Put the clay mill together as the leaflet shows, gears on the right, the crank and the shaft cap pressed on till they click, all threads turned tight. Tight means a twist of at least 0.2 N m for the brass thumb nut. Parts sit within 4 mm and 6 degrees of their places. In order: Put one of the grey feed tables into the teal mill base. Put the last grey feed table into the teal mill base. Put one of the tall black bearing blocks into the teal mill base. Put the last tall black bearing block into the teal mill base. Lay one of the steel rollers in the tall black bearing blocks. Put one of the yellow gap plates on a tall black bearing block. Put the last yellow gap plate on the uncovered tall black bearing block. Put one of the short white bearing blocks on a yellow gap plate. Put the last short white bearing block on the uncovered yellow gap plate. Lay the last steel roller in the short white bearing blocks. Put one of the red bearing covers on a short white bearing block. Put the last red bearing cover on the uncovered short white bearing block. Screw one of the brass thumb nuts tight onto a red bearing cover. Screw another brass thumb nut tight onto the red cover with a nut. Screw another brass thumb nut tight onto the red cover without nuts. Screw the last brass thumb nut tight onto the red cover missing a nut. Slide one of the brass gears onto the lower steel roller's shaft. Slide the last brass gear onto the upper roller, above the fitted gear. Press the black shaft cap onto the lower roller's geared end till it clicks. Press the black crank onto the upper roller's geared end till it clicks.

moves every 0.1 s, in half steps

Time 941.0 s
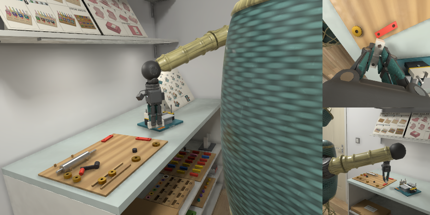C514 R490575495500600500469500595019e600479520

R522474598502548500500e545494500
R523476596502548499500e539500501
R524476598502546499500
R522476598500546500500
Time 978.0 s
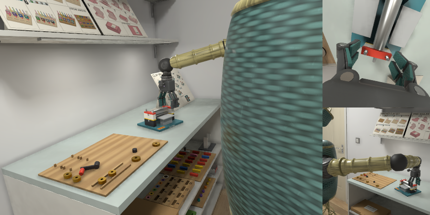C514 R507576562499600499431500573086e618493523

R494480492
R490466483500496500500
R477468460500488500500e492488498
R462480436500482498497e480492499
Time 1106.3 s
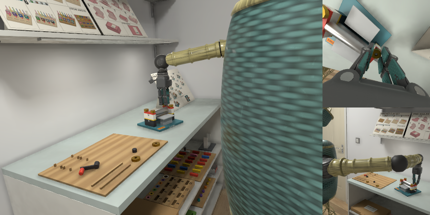C514 R502571566500600501548500588022e613496524

R499500498498602500500
R499500498500602502500e498494500
R499500498500602502500
R499500498500602502500e500490498
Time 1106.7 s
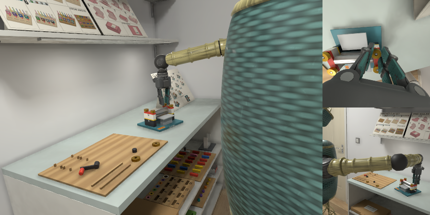C514 R502571566500600501595500530022e612494524

R499500498500602502500
R499500498500602502500e500492498
R499500498500602502500
R499498498500602502500e500492498
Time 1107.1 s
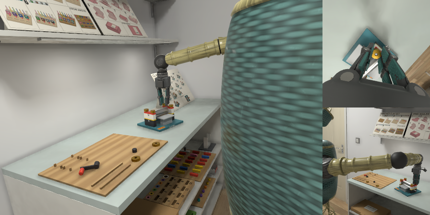C514 R502571566500600501590500456022e611491523

R500498498500602502500
R500498498500602502500e500490498
R500498498500602500500
R500498498500604500500e497488497
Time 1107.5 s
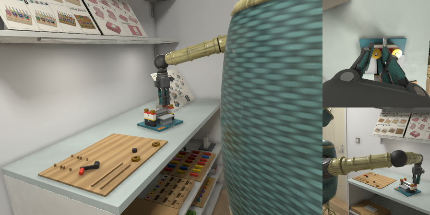C514 R502571566500600500535500406022e610488523

R500498498500584500510
R500498498500542500509
R500498498500512500500
hold
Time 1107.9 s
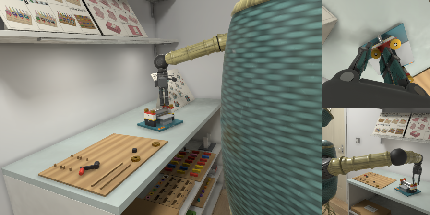C514 R502571566501600500497500400031e610487522

hold
R500500500
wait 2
R498498500500458500500e503512503
R498498500500414500500
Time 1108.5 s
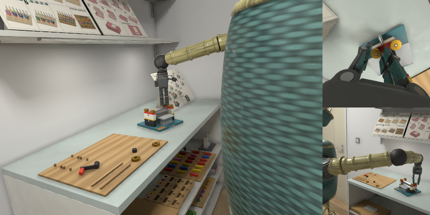C514 R502571566500600500509500400031e610488522

R500500498500398500500e505514503
R499498498500398500500
R499500498500398500500e505516503
R498500500500398500500
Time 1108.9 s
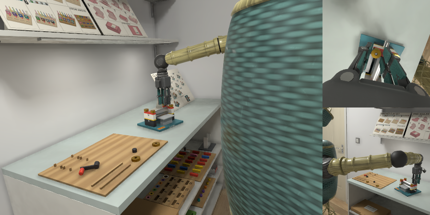C514 R502571566500600500576500435031e611491523

R500500500500398500500e505518503
R498498500500396500500
R499500498500396500500e501512502
R499500498502398500500
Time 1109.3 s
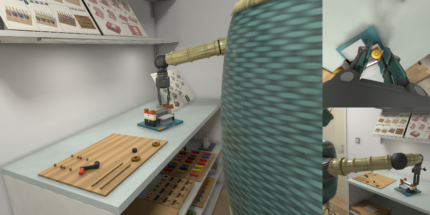C514 R502571566500600500600500505031e612493524

R500500498502398500500e508512502
R500498500500398500500
R500498500500398500500e501514502
R500498500500398500500
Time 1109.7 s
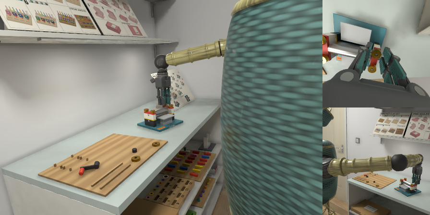C514 R502571566499600500568500573031e613496524

R500500498500396500500e501512502
R499498498502398500500
R499500498502398500500e501512502
R498498500500396500500
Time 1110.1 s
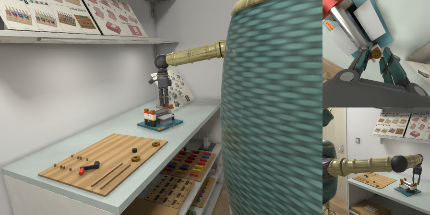C514 R502571566499600500498500600031e613498524

R500500500500398498500e498510501
R500500498502398500500
R500500498500398500500e504512501
R500498500500396500500
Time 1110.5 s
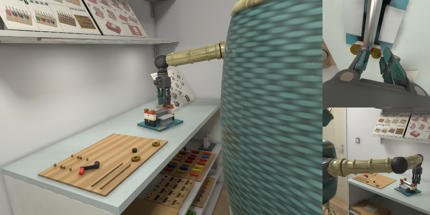C514 R502571566500600499429500571031e613500525

R498500500500398500500e502510500
R499498498502398500500
R499498498502398500500e500510502
R499498498500396500500
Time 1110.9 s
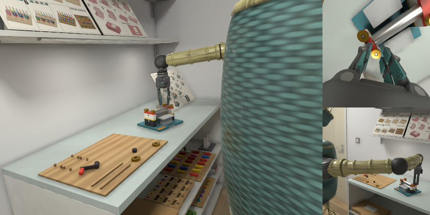C514 R502570566500600500400500502031e613501525

R500502500500398498500e498510501
R500500500500418500482
R500500498500456500500
hold
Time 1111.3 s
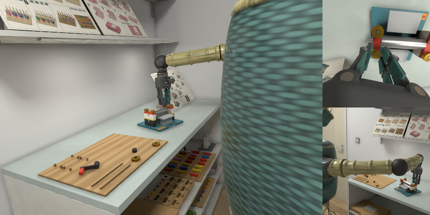C514 R502571566500600499415500447024e613502525

R499498498
R499498498500520500500
R499498498500560500500e500500500
R499498498500590500500
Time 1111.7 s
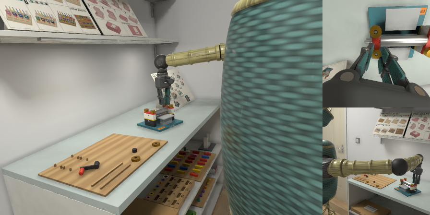C514 R502571566500600500406500465022e613502525

R499498498500600500500e498494500
R499498498500604500500
R499498498500602500500e498494500
R499498498500602500500
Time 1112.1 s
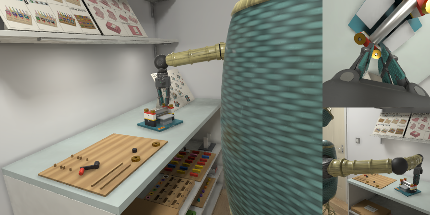C514 R502571566500600500408500539022e613500525

R499498498500602500500e502496499
R499498498500602500500
R499498498500602500500e500490498
R499498498500602500500
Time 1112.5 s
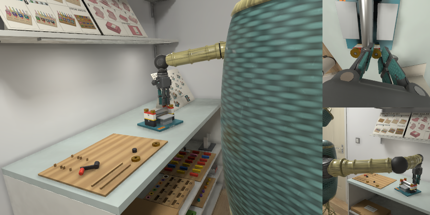C514 R502571566500600500460500592022e613499524

R499498498500602502500e500496500
R499498498500602502500
R499498498500602500500e498496500
R499498498500602500500
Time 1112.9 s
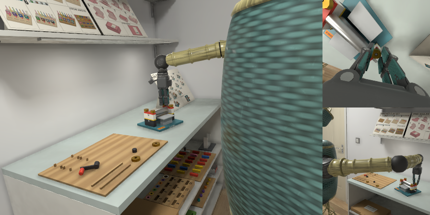C514 R502571566500600500534500594022e613497524

R499496498500602500500e500490498
R499496498500602502500
R499496498500602502500e500490498
R499496498500602500500
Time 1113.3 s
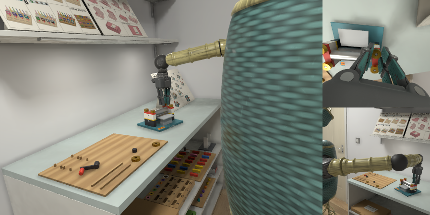C514 R502571566500600501590500544022e612495524

R499496498498602500500e496494499
R499496498498602501500
R499496498500602502500e500490498
R499496498500602500500
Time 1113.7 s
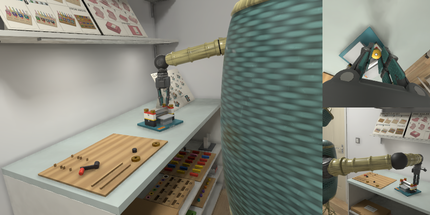C514 R502571566500600500596500471022e612492523

R499496498500604500500e497488497
R499496498500602500500
R500496498500594500500e499490498
R499496498500558500500
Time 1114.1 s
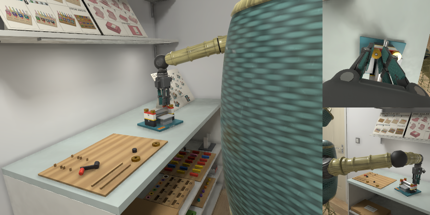C514 R502571566500600500551500414022e611490523

R500498498
hold
hold
R500498498500502500510
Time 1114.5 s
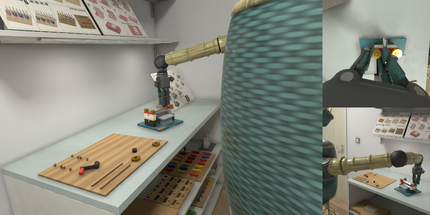C514 R502571566501600500544500410022e611489523

R500498498500502500509
hold
R500498500
R500494498
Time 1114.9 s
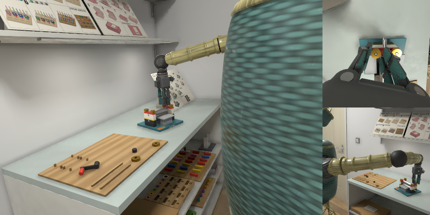C514 R502571566501600500543500410031e611489523

R499480494500498502500
R498468483499494504500
R493472461496486507500
R488486438493478513500e531508501
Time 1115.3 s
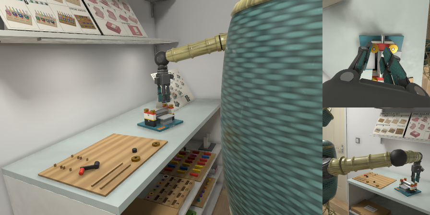C514 R501566562497600499548500412031e613487522

R487496417488470516500e536518502
R488498403485464519500e541520501
R486498394483460519500e534522502
R484498392481458518503e528526503
